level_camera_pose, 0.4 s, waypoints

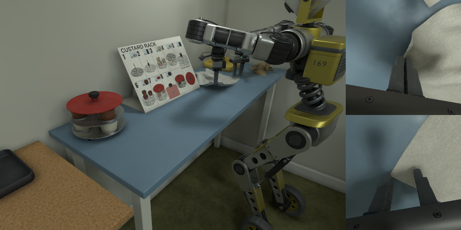R 397 433 1378, 0 100 0, -96 0 -29, 34. L 230 416 1185, 1 100 0, 14 0 99, 2. Base. Camera 463, 0 46 89, 100 0 0
R599608594500600500404500471034 L557604546501600500514500599002 B500500500

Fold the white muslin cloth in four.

R599610594 L557604546501600500514500599000
